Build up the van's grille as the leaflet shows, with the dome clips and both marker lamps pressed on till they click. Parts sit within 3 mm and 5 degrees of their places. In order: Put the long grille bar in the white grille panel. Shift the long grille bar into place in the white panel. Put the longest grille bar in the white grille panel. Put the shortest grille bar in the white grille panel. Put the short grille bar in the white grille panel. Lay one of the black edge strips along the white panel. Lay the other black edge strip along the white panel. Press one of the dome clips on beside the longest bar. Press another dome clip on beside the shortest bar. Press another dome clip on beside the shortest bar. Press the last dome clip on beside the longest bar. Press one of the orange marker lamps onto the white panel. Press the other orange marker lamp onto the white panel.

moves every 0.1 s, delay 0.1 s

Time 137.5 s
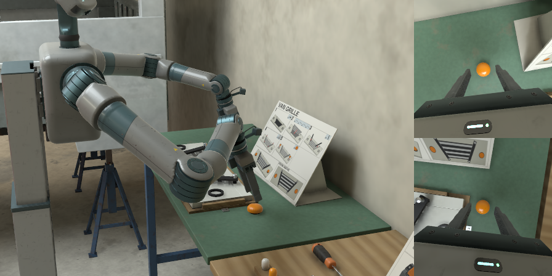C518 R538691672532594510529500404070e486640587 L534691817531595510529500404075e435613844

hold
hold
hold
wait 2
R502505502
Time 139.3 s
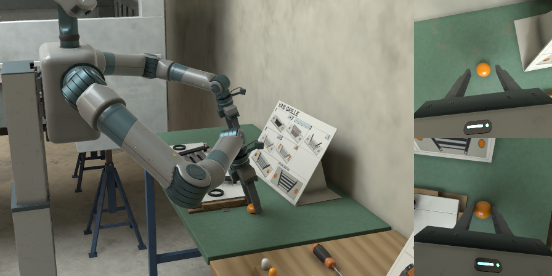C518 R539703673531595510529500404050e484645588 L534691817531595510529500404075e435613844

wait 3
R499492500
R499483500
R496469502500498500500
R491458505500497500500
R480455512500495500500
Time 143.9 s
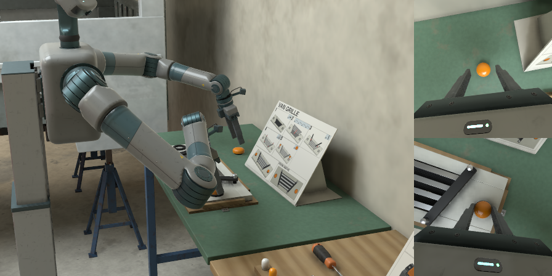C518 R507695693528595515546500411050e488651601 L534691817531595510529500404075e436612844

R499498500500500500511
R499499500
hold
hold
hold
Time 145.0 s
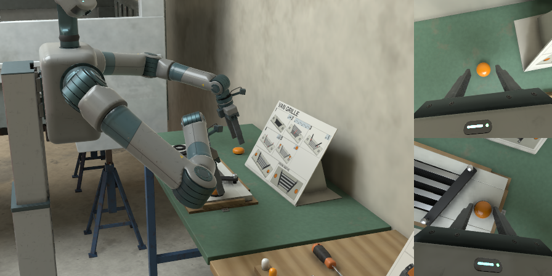C518 R507695693528595515546500411061e488651601 L534691817531595510529500404075e436612844

L503522501
L502528500500500499500
L500526500
L499520499
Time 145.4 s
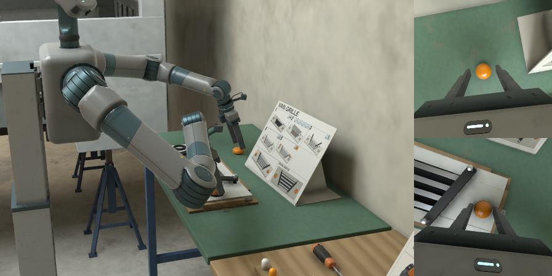C518 R507695693528595515545500411061e488651601 L535699818531595510529500404075e437616842

L499511500
hold
hold
L499499499500500500465
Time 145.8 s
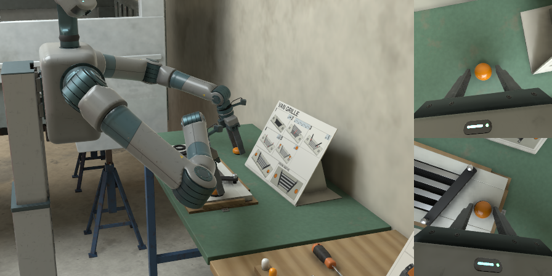C518 R507695693528595515546500411061e488651601 L535703818532594510529500404075e436619842

hold
hold
hold
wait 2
R499492500 L499491500
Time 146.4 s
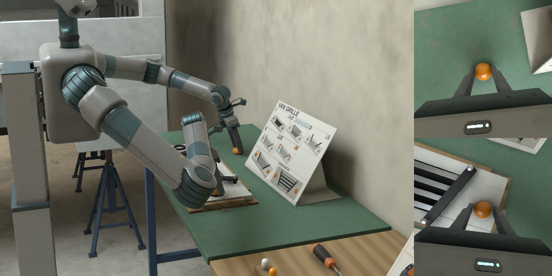C518 R507695693528595515546500411061e488651601 L535703818531594510529500404050e437619842

R499484500 L498483500
R499470499 L496469500500499500500
R500458498e519472503 L491458499500498500500
R502449495e525457499 L481453498500497500500
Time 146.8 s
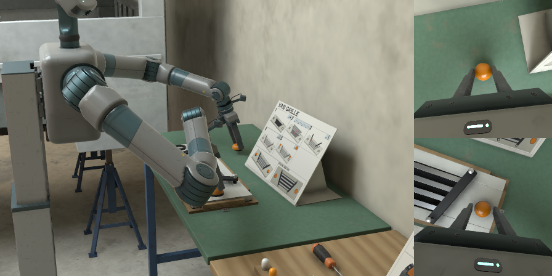C518 R507689693528595515546500411061e489650602 L535697818532594510530500405050e436617843

R505446491500501499500e527444493 L469454497500497500500
R509448483e519446484 L455462497500496500500
R515451474 L443470496500496501500
R523463462500501500500 L435480495499496501500e459489524
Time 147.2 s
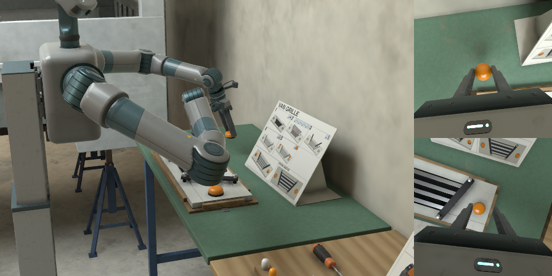C518 R509672690529594515545500411061e497634600 L524683817532594511534500406050e429609849

R530476453501502500500 L431489494499495501500e458491522
R534491446501502499500 L429496494499495501500
R536499444 L428499494500495501500
R534504446500501499500 L428502494500495501500
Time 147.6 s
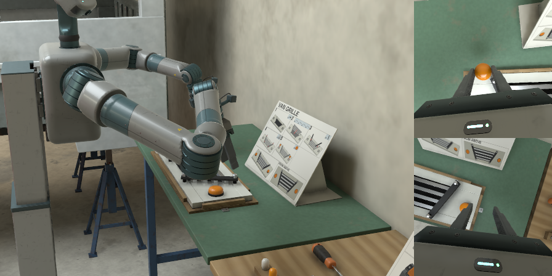C518 R519665675530594515543500410061e493623585 L502679816531594513539500408050e415606857

R531505451500501499500 L430504495500495501500
R525505461 L436507496
R518504471 L444511496500497501500e464501509
R510501484e491500491 L457520497500497501500e475504505
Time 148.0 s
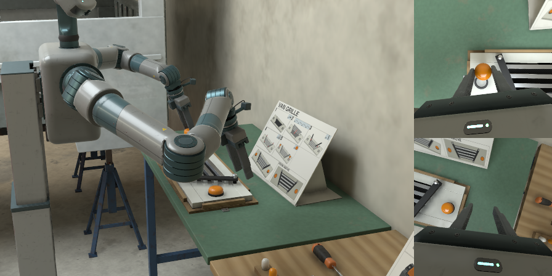C518 R529667659530594515543500410061e482619571 L480680814531594514543500410050e399606862

R504500493 L471527498
L484529499499498501500
L492524499
L497515500
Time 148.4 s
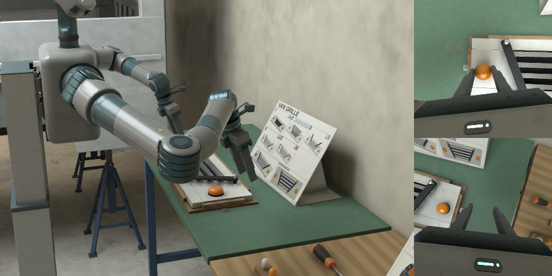C518 R531667656531594515543500410061e480619568 L471689814529594515546500411050e392609863

hold
hold
L499499499
R499499499
hold
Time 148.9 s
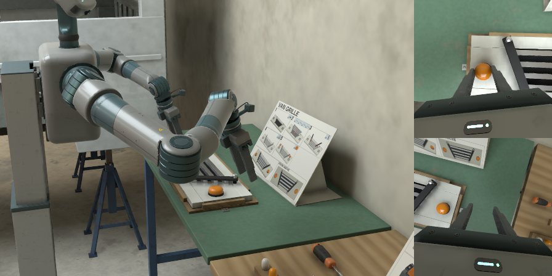C518 R531667656531594515543500410061e480619568 L470692814529595515546500411050e392610863

L499500499
L499502499501500500500
L499503499
L499504499
L499505499
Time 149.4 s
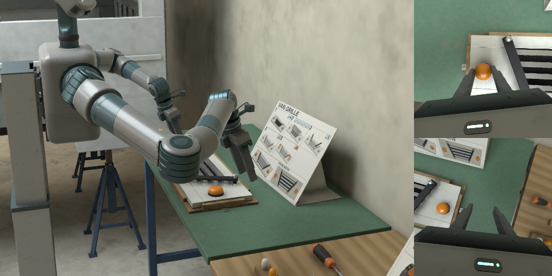C518 R531667656531594515543500410061e480619568 L470692814529594515546500411050e392611863

L499505499
L499504499
hold
hold
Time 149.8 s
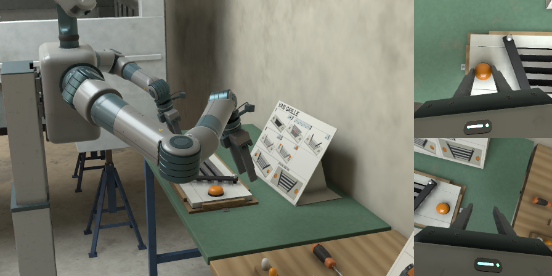C518 R531667656531594515543500410061e480619568 L470694814529594516546500411050e393612863

hold
hold
L499504500
L499508500
L499509500
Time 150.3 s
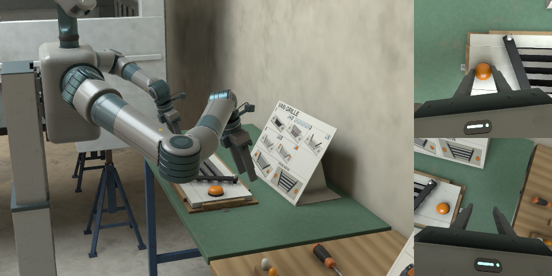C518 R531667656531594515543500410061e480619568 L470695814529594516546500411050e393612863

L498511500
hold
L498509499
L498505499
L498500499
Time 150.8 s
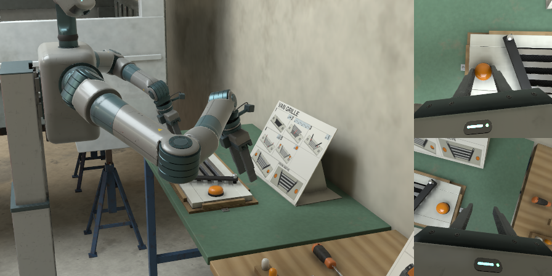C518 R531667656531594515543500410061e480619568 L470695814530594516546500411050e392613862

L498498499
L498497499
hold
hold
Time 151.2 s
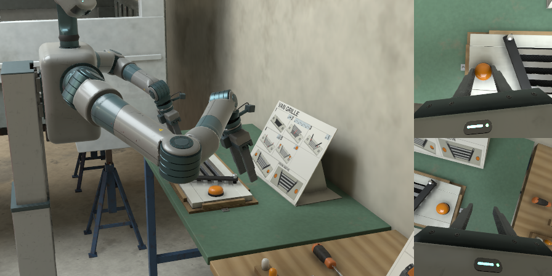C518 R531667656531594515543500410061e480619568 L470695814529594516546500411050e393613863

hold
L499497499
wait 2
L499498499500501500511
L499499499
hold
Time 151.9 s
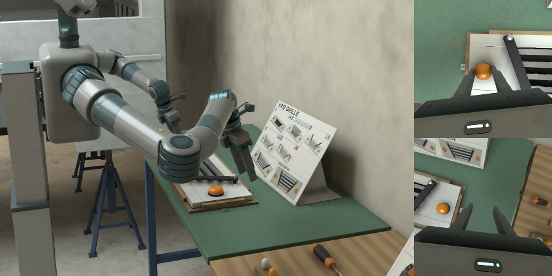C518 R531667656531594515543500410061e480619568 L470695814529594515546500411061e393612863

L499501500
hold
hold
hold
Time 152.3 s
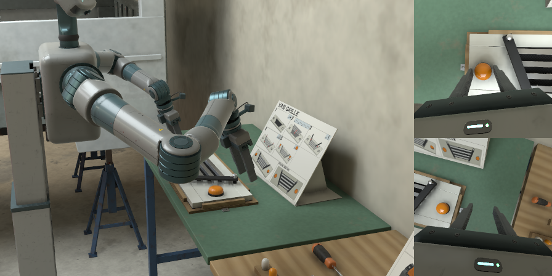C518 R531667656531594515543500410061e480619568 L470695813529594515545500411061e392612863

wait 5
L499500500
hold
hold
L499492500500499500500
L499482501500499500503
L499467501e499484503
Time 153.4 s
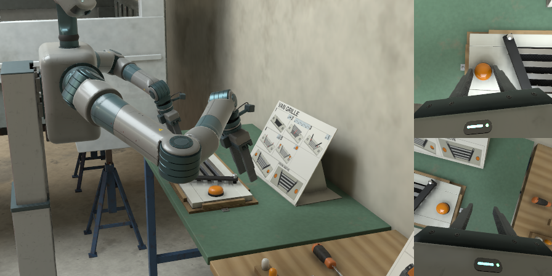C518 R531667656531594515543500410061e480619568 L470695814529594515545500411061e392612863

L498456501500500499507e498477503
L497447502e496475503
L496443504500500500508
L492442510
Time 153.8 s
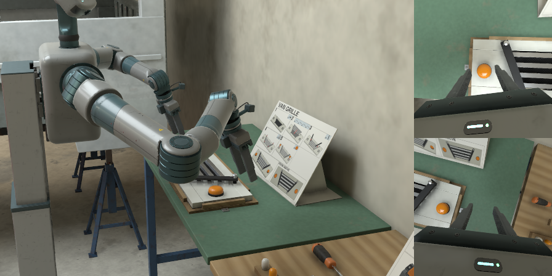C518 R531667656531594515543500409061e480619568 L470682814530594515546500411071e391606864

L486446518500500501507
L478463529
L473481537
L474495536
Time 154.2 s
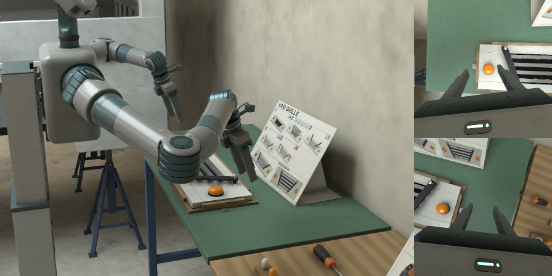C518 R531667656531594515543500410061e480619568 L467665819529594515546500411086e383599865

L480500528
L488501516
L495500507
hold
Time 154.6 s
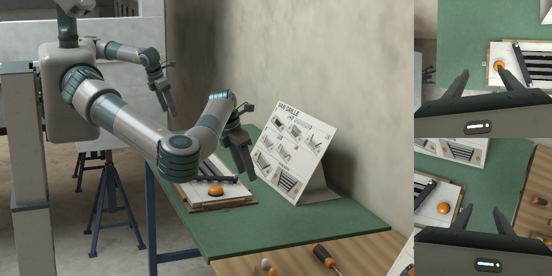C518 R531667656531594515543500410061e480619568 L460664830529594515546500411086e369597866

hold
hold
hold
hold
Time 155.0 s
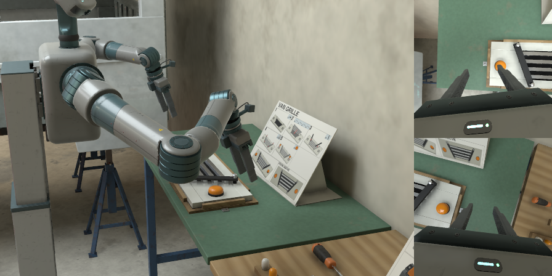C518 R531667656531594515543500410061e480619568 L459664830529595515546500411086e368597866

hold
hold
hold
hold
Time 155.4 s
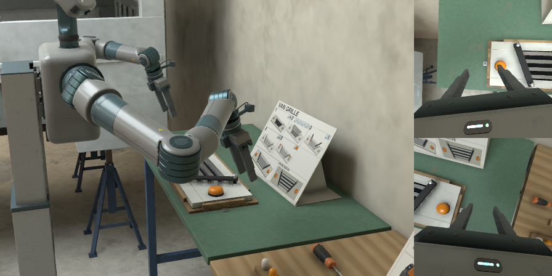C518 R531667656531594515543500410061e480619568 L459664830529594515546500411086e368597866

hold
hold
hold
hold
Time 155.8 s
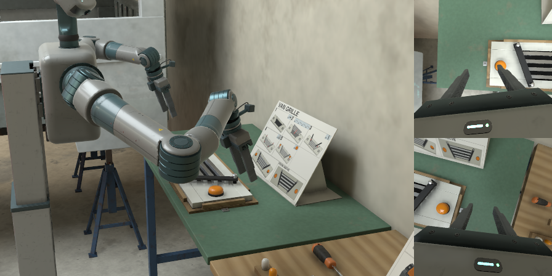C518 R531667656531594515543500410061e480619568 L459664830529594515546500411086e368597866

done
